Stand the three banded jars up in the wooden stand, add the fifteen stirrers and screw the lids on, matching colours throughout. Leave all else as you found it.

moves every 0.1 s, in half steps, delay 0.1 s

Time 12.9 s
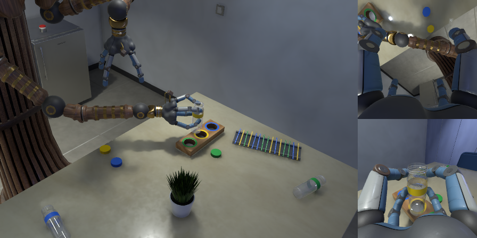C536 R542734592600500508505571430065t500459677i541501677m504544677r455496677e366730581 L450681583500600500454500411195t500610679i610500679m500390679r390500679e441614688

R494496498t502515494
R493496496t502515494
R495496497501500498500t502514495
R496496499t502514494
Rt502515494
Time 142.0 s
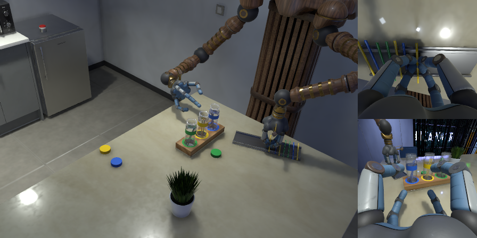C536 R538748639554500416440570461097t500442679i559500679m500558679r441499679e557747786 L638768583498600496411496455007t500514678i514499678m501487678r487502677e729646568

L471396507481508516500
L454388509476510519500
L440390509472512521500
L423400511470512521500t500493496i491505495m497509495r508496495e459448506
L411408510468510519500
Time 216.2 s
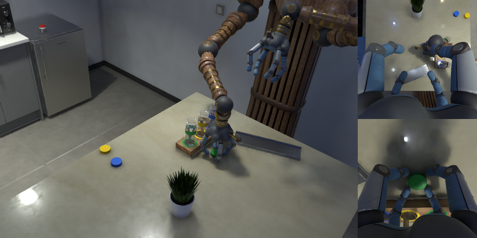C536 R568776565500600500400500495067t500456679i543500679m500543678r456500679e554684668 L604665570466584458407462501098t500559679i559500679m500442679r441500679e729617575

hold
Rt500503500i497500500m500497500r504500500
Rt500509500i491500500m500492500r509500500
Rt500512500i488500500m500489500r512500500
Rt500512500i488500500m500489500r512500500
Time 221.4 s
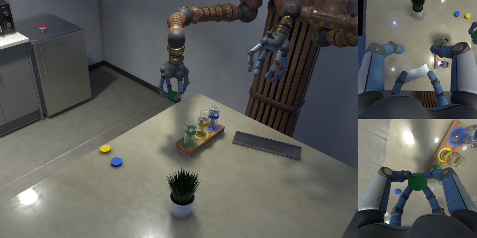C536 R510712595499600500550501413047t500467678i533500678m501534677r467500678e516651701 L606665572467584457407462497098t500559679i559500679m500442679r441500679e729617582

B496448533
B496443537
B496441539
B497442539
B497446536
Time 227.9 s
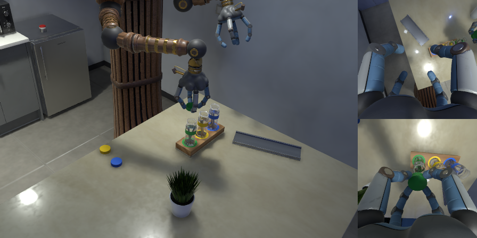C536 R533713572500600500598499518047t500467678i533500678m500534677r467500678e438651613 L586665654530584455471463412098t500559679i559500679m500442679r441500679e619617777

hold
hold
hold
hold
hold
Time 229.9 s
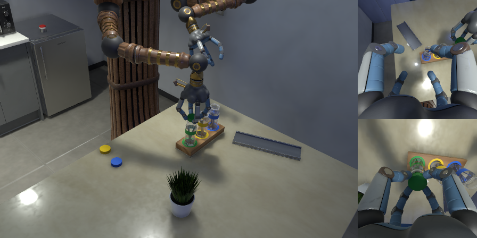C536 R535729574500600500598500520047t500467678i533500678m500534677r467500678e436661611 L550698641553562443473448419098t500559679i559500679m500442679r441500679e602627725

R499498504 L429582446483492485500
L434588437483494485500
L439588432483494485500
L447588428483494485500
L452586423481494485500
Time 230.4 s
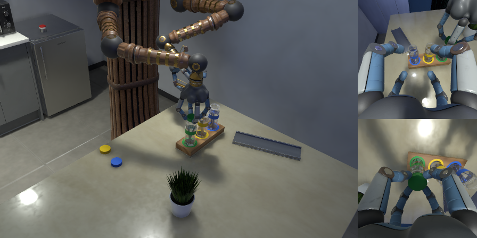C536 R535729574500600500598500520047t500467678i533500678m500534677r467500678e436661611 L534718625564546439471441425098t500559679i559500679m500442679r441500679e577646694

L459586419481494485500
L467584415483496485500
L474582410483496485500
L480580410481496487500
L487572416483496487500
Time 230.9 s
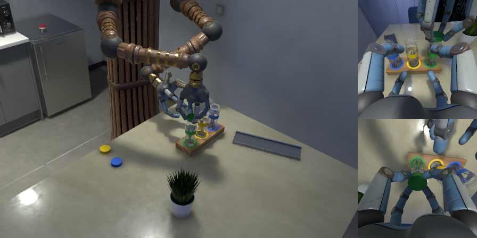C536 R534729574500600500598500520047t500467678i533500678m500534677r467500678e436661611 L523743598574522437465432435098t500559679i559500679m500441679r441500679e549669681

L492560428486498490500e428580491
L497542448491500494500
L502528468495500497500
L506512485
L507504496
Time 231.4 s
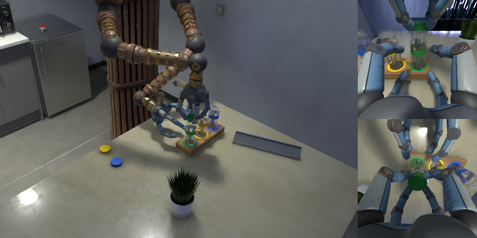C536 R534729574500600500598500520047t500467678i533500678m500534677r467500678e436661612 L521753585577512437461430440098t500559679i559500679m500441679r441500679e535683679

hold
L505498503500500500500
hold
hold
R499500504 L506498500
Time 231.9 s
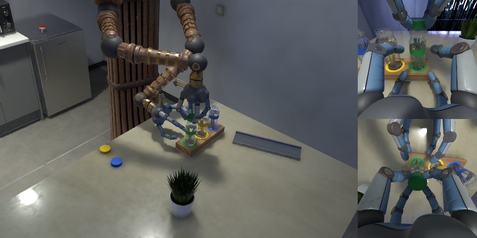C536 R534729574500600500598500520047t500467678i533500678m500534677r467500678e436661611 L522754585576512437461430440098t500559679i559500679m500441679r441500679e535683679

R499502504 L512498493500498500500
R499506504i471498485m498468482 L523498483500496500500
R499508504 L531498475
R499512504e508502502 L536498472500498500500
R499512504e508502502 L538500475t500498500i499500500m500501500r502500500
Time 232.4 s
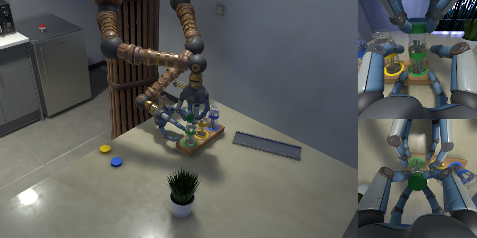C536 R534731574500600500598500520047t500467678i533500678m500534677r467500678e436662611 L527754580578512438463430439098t500559679i559500679m500441679r441500679e536684680

R499508504 L532498481t500495500i495500500m500505500r505500500
R501506504 L521496489
R501502504 L509498496r504500499
Li499500500m500501500r501500500
hold
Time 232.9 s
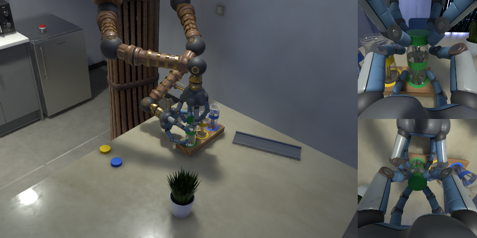C536 R534733574500600500598500520047t500467678i533500678m501534677r467500678e436662611 L533754575578512439463430439088t500554679i554500679m500446679r446500679e537684680

hold
Lt500496500i496500500m500504500r504500500
Lt500490500i490500500m500510500r510500500
Lt500488500i489500500m500512500r512500500
Lt500499500i499500500m500501500r502500500
Lt500494497i491501496m499510496r509499496
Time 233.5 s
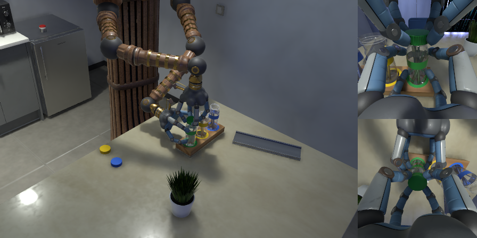C536 R534733574500600500598500520047t500467678i533500678m501534677r467500678e436662611 L533754575578512438463430439079t500549680i549499680m501450680r451501680e537684680

Lt500488495i482502493m499518493r517498493
Lt500484494i478502492m499522492r522498492
L501496504i480503493m497520493r520497493
hold
Li481505494m495518494r518495494
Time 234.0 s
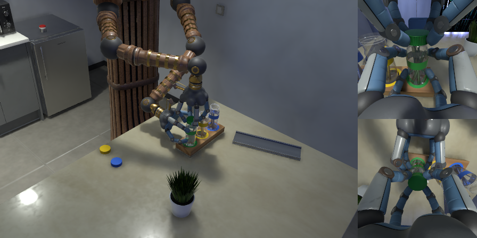C536 R534733574500600500598500520047t500467678i533500678m501534677r467500678e436662611 L533754575578512439463430439074t500548678i547497678m503454677r454503678e537684680

Li482506494
R499502502500506500500
R499502502500522500500 Li482507494m494518494r518494494
R499502502500542500500
R499502502500568500500
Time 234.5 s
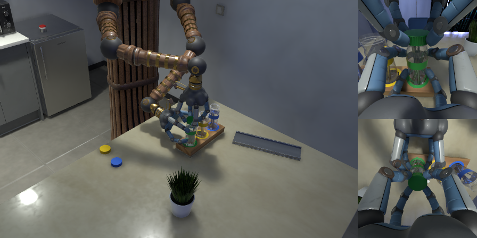C536 R534733574500600500600500509047t500467678i534500678m501534677r467501678e436663611 L533754575578512439463430439074t500548678i547497678m502454678r454502678e537684680

R499502502500588500500e510508503 Li482508494m493518494r518493494
R499502502500594500500t500522488i471499485m496468482r530501483
R501502502500596500500e510502503
R501502504500596500500 Li481509493m492518494r518492494
R499500502498594501500
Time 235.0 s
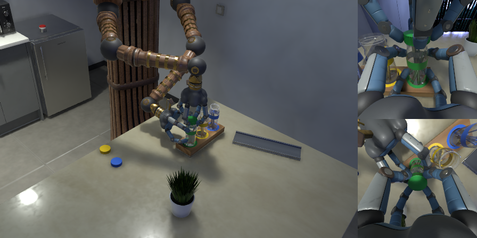C536 R534734574500600500574500433047t500467678i534500678m501533677r467500677e436663611 L533754575578512438463430439074t500548678i547498678m502454678r454502678e537684680

R499500502499594502500e514506504
R499500502500596500500 Li481510493m491518494r518491494
R499500502498596499500
R499500504498596499500e512508501
R499500502500596500500 Li481511493m490518494
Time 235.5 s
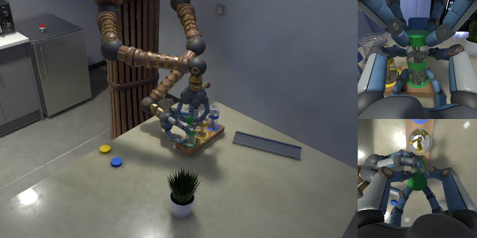C536 R534734574500600500494500400047t500467678i533500678m501533677r467500677e436665612 L533754575578512438463430439074t500548678i547498678m502454678r454502678e537684680

R499500502500594500500e512508503
R499500502500594500500
R499500502498596499500e508506502 Li481512493m489518494r518490494
R499500502498594501500
R499498502499594502500e514502504
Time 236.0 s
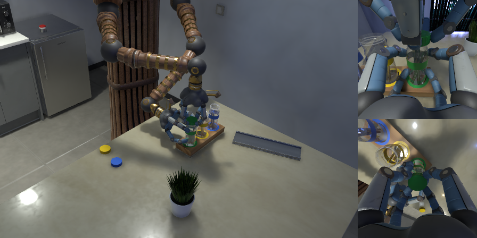C536 R534734574500600500419500442047t500467678i533500678m500533677r467500677e436666612 L533754575578512438463430439074t500548678i547498678m502454678r454502678e537684680

R499500502500582500500 Li481513493m488518494
R499500502500560500500
R499500502500536500500 Lr518489493
hold
hold
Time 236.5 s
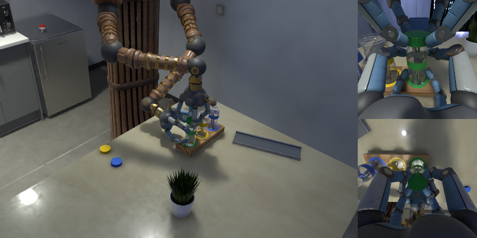C536 R534734574501600501400501495047t500467677i533500678m500534677r467500677e436667612 L533754575578512438463430439075t500548678i547499678m502453678r453502678e537684680

R499500504498500501500
Lm487518493r518488493
hold
Rt500511495i485500494m498483493r516501493 Lt500493498i490504497m496509497r510496497
Rt500500501i499500500m500499500r501500500 Lt500500499i500500501m501500500r501500500
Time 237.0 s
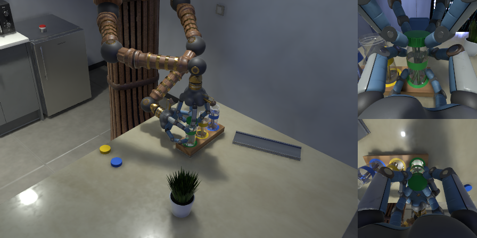C536 R534734574500600500400500495048t500466678i534500678m500534678r466500678e436667612 L533754575578512438463430439076t500549678i547498678m503453678r453502678e537684680

Rt500499500i501500500m500501500r499500500 Lt500501500i501500500m500499500r499500500
Rt500499500i501500500m500501500r499500500 Lt500501500i501501500m499499500r498499500
Rt500499499i502500499m500502499r499501499 Lt500502500i502501499m499498500r498499500
Rt500498500i502500500m500502500r498501500 Lt500502500i503501500m499497500r498499500
Rt500493500i507500500m500507500r493501500 L501498504t500508500i509502500m498491500r491498500
Rt500492500m500506501r492500501 Lt500509500r489498500
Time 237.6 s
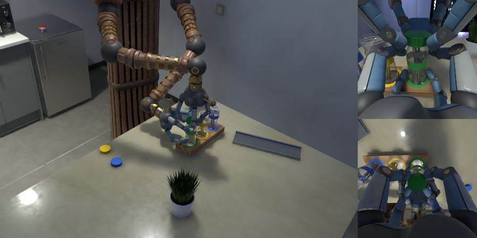C536 R534734574500600500400500495057t500462678i538500678m500538678r462500678e436667612 L533754575578512439463430439085t500553679i552498678m502448678r448502678e537684680

Rt500495501i505500501r494500501 Lt500506500r493498500
Rm500502501r498500501 Lt500501500
R501496504500492500500 Lm499499501r500500501
R501492504500476500500i501500500
R499492504500452500500e510490501
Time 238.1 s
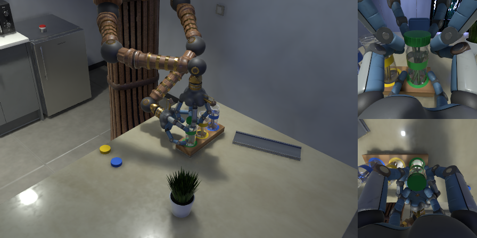C536 R534734574500600500401500487066t500457679i543500679m500543679r457500679e436667612 L533754575578512439463430439097t500559679i558499678m500442679r441500679e537684680

R499494504500426500500e510490501
R499496502500412500500
R501498502500406500500
R501498504500406500500e514498502
R501498504500406500500
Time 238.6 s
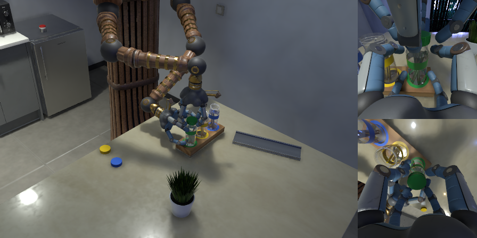C536 R534733574500600500441500419066t500457679i543500679m500543679r457500679e436665612 L533754575578512439463430439097t500559679i558499678m500442679r441500679e537684680

R501496502500406500500e512498503
R501498504500406500500
R501498504500406500500e510496503
R499500504500406500500
R499496502500408500500e510498503
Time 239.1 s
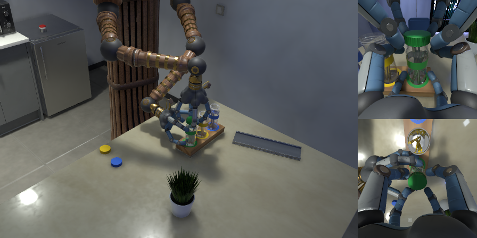C536 R534733574500600500526500404066t500457679i543500679m500543679r457500679e436664611 L533754575578512439463430439097t500559679i558499678m500442679r441500679e537684680

R499498504500408500500
R501498504499406502500e514496504
R501500504499406502500
R501496504500406500500
R501496504500406500500e510498503
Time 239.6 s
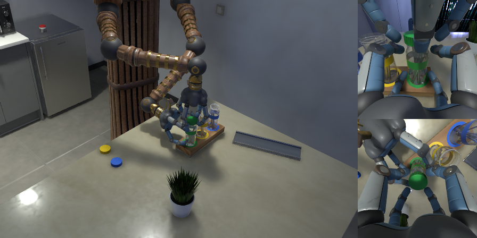C536 R534733574500600500595500468066t500457679i543500679m500543679r457500679e436664611 L533754575578512439463430439097t500559679i558499678m500442679r441500679e537684680

R499498504500406500500
R501498504500406500500e512500503
R501498504500408500500
R501496504500408500500e510496503
R501498504500406500500
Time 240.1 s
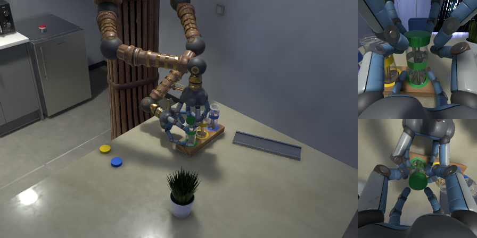C536 R534733574500600500584500554066t500457679i543500679m500543679r457500679e436662611 L533754575578512439463430439097t500559679i558499678m500442679r441500679e537684680

R499496502498406499500
R501498504498406499500e508500502
R499500504500406500500
R499498504500406500500e510500503
R501498504500406500500
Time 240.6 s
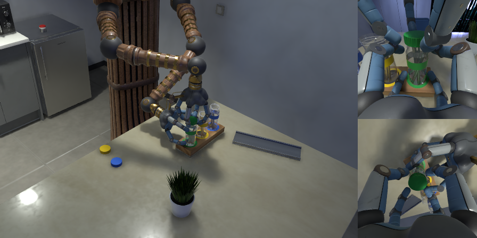C536 R534734574500600500519500598066t500457679i543500679m500543679r457500679e436662611 L533754575578512439463430439097t500559679i558499678m500442679r441500679e537684680

R501496502500408500500e512498503
R501498504500408500500
R501498504498406499500
R501498504498406499500e508498502 Lm500501500r501500500
R499500504500422500500 Li500501500
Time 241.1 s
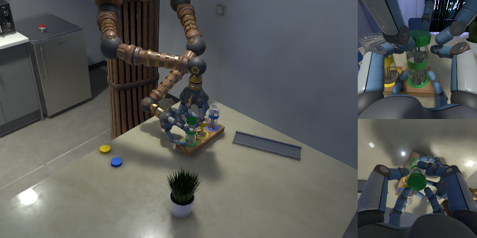C536 R534734574500600500430500571066t500457679i543500679m500543679r457500679e436661611 L533754575578512439463430439096t500559679i558499678m500442679r442500679e537684680

R499500504500444500500 Lt500493499i490501499m500511498r511500498
R499502504500468500500 Lt500498501i498500501m500503500r503500500
R501500504500488500500 Lt500495499i494500499m500507498r507500498
Lt500500501i502500501m500497501r498500501
R501498504t500501500r501500500 Li500500501m500499500r499500500
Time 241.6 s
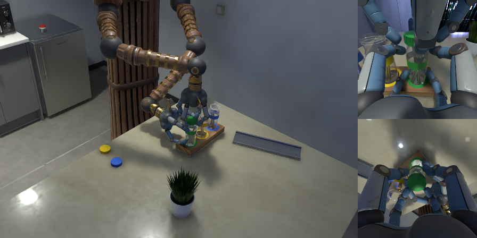C536 R534734574500600500417500555066t500457679i543500679m500543679r457500679e436661611 L533754575578512439463430439085t500554678i552500678m500449678r448500678e537684680

Rt500507500i494500500m500494500r507500500 Lt500495501i495500501m500498501r504500501
Rt500512500i489500500m500488500r512500500 Lt500489500i489500500r511500500
Rt500513500i488500500m500488500r513500500 Lt500487499i487500499r511500500
Rt500506500i489500500m500489500r504500500 Lt500495498i492501497m500507498r506499498
Rt500500499i495500500m500500499r500500499 Lt500487495i479502492m500521494r518498493
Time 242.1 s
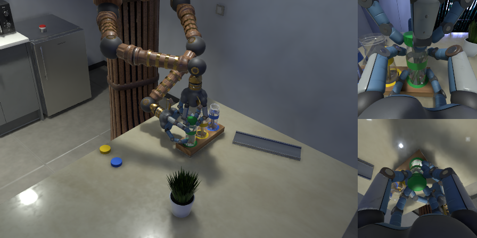C536 R534734574500600500417500556049t500466681i533500680m500535681r464501681e436661611 L533754575578512438463430439080t500547680i549498680m500447679r453501679e537684680

Rt500509496i492500496m500489495r513499495 Lt500479490i466503485m500533488r530498486
Rt500518492i481500490m500477488r527499488 Lt500476490i464504484m498531488r533497485
Rt500526487i470500482m501465481r537499480 Lt500477490i467506485m495527490r530495487
R499500502500510500500t500526486i468499481m500463479r539499478 Li469510486m493525491r527493489
R499500502500526500500 Li469512486m492525490r526491489
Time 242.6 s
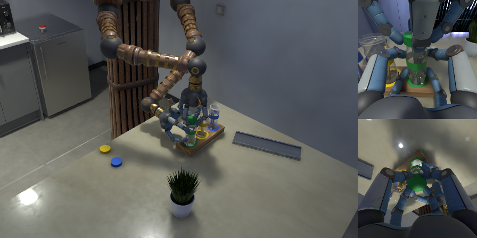C536 R534734574500600500419500558046t500468679i531501678m500535679r465502680e436662611 L533754575578512439463430439071t500546678i544494678m505455677r458505676e537684680

R499500502498552499500t500525487m500463479e512500501 Li469513486
R499500502498578501500r538497479
R499500502500592500500 Li469515485m491525490r526490489
R501500502500596500500e512506503
R499500502499598502500 Li469517485m490525490r526489489
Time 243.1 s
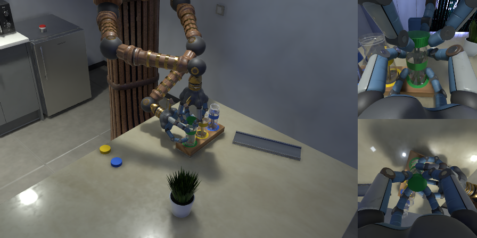C536 R534734574500600501475500597046t500469679i532500678m500535679r465502679e436662611 L533754575578512438463430439071t500546678i544495678m505455677r458505676e537684680

R501498502498598501500
R501498502498598499500i468501481e510508503 Li469519485m489525490r526487489
R499498502498598499500
R499498502500598500500e514500502 Li469520485m488524491r526486489
R501500502500598500500 Li469521485
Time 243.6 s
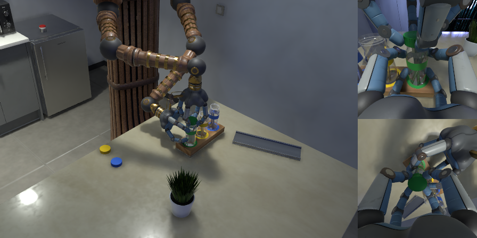C536 R534735574500600500569499573046t500468679i532500678m501534679r466502679e435663611 L533754575578513438463430439071t500546678i544496678m505455677r458505676e537684680

R502498501499598502500m498463479r537496479
R502498501499598502500e515502504 Li469522484m487524490r526485488
R502498501498598499500
R499498502498598499500 Lm485524490r526484488
R500498500500598500500e514508504
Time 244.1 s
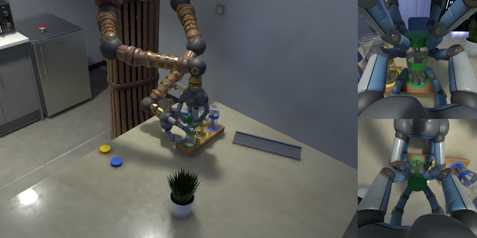C536 R534735575500600500600500499046t500468679i532500678m501534679r466502679e435664611 L533754575578513438463430439071t500547678i545497678m505455677r458505676e537684680

R500496500500598500500
R500498500499598502500i467503481m497463479r537496479e515504504
R499498502499598502500 Lt501477490m483524490r526483488
R500496500498598499500e508504502
R500498500498598499500
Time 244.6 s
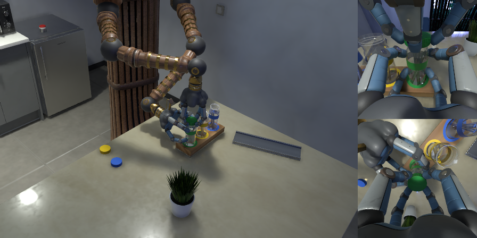C536 R534735575500600500560500420046t500468679i532500678m500534679r466501679e436665612 L533754575578513438463430439072t500547678i545497678m504455677r458505676e537683680

R500496500498598499500e512500501
R500496500500598500500 Lt501477490m482524490r526482488
R500496500500598500500
R500496500498598501500e514506504
R499496502498598501500 Lt501477491m481524490r526481488
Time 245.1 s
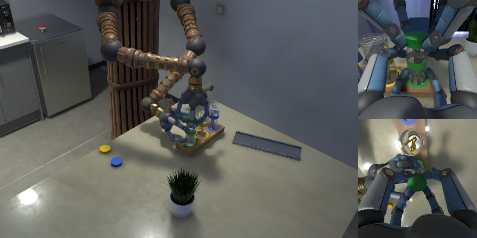C536 R534735574500600501473501404046t500468679i532500678m500534679r466501680e436666612 L533754575578512438462430439072t500547678i545497678m504455677r458504676e537684680

R499496502498586499500e508502502
R499498502498564499500 Lt501477491i469521484m480525489r526481488
R500498500498548499500i467505481m495464480r537493479
R500498500500544500500i466509481m491464480r535490480
R500498500499536502500i466511481m488464480r535487480 Lt501477491i468521483m478526488r525480489
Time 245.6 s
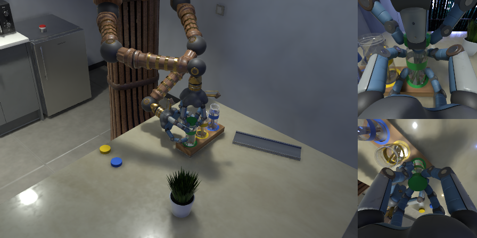C536 R534735575500600501424501435045t500468679i533494678m508533678r468507679e436667612 L533754575576513436461430440072t500546677i546497679m505454678r458504676e538683680

R500498500498522501500i466513481m486464480r535485480 Lt501478491i467521482
Ri466515481m485464480r535483480 Lt501478491m478527487
Lt501478492
Ri466517481m484465480r535481479 Lt501478492i466521482r524480490
Rt500514493i480509490m492478490r521489490 Lt501488496i478507491m492517494r515494495
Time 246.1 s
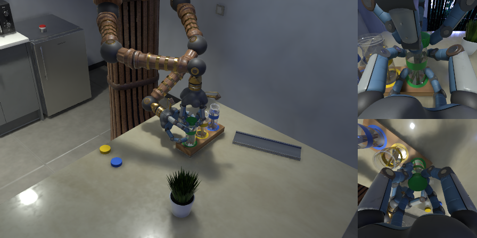C536 R534735575500600500423500437045t500468679i533495678m507533678r467507679e436667612 L533754575575513436461430440072t500545677i546497679m504454678r459503676e539683680

Rt500501499i498501499m499498499r502499499 Lt500499500i498501500m499502500r502499500
Rt500499500i501500500m500501500r499500500 Lt500501500i501500500m500499500r499500500
Rt500499500i501501500m499502500r498500500 Lt500501500i501501500m499498500
Rt500499500i501502500m499502500r498500500 Lt500501499i501501499m499498499r498498500
Rt500499500i501502500m499503500r498500500 Lt500501499i502501499m499497499r497498500
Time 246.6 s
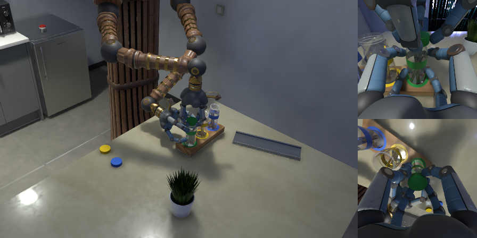C536 R534735574500600500421500439052t500464680i536493679m508535679r465508679e436667612 L533754575577512438462430439078t500549677i549495679m505451678r456505676e537683680

Rt500493499i507504500m497507500r493497500 Lt500509500i510503499m497491500r488497502
Rt500490499i511505500m495508501r491495500 Lt500512501i513504499m496491501r484496503
Rt500491499i509505500m495506501r493495500 Lt500511501i508503499r485496502
Rt500497500i503503500m496503500r496496500 Lt500503501i502502500r494498501
Rt500501500i499502500m497502500 Lt500499501m499498501
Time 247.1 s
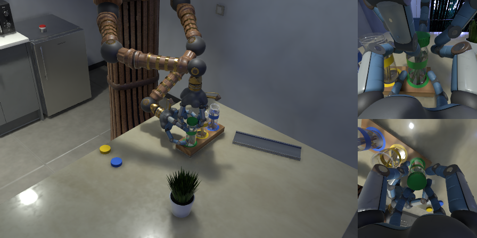C536 R534735574500600500420500440069t500454679i546499679m502543679r457502679e436667612 L533754575578512438463430439098t500561678i560499678m501442678r440500678e537684680

Rt500502500m497502500
Rr500499500 Lm499499500
Rt500501500m498502500
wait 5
R501496504
Rm500501500
hold
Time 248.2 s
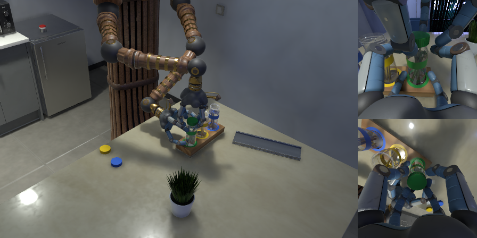C536 R534735574500600500420500440068t500456679i544500679m499544679r456500679e436667612 L533754575578512439463430439098t500559679i559500679m500441679r441500678e537684680

Rm501500500
hold
R499490504 L493498511
R495480505 L483498518
R481470503500496500500 L463496532
R461466500500490500500e471482492 L449496544e482500497
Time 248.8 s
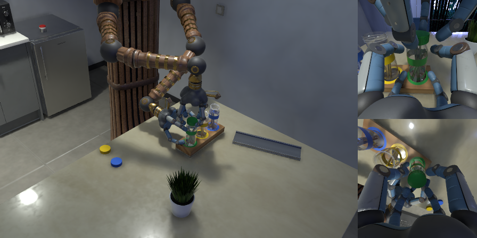C536 R531731574500600500421500438068t500456679i544500679m500544679r456500679e434666611 L527754580578512438463430439098t500559679i559500679m500441679r441500678e536684680

R431468494500482500500e443484489 L442494557e484498498
R405478491500476500500e420496489 L447492567e488500497
R387496491502472501500e400508494 L482494568
R379508489502468501500e399512498 L526498565500498500500
R377516488502468501500e398516504 L566500555
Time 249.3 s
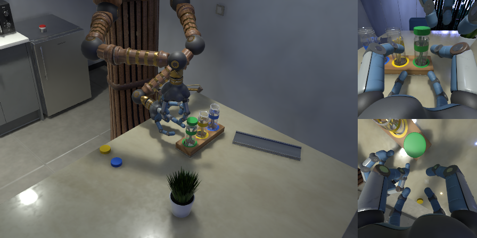C536 R502728571501600499440500420068t500456679i544500679m500544679r456500679e408664609 L523753596577513438463430439098t500559679i559500679m500441679r441500678e540681680

R378524491501468502500e396518512 L587502546
R376530490501468502500e403520516 L578502533
R377530488502468501500e403522522 L550500522
R375536488500468500500e406522527 L522500512
R377542488499468502500e413524531 L507498506
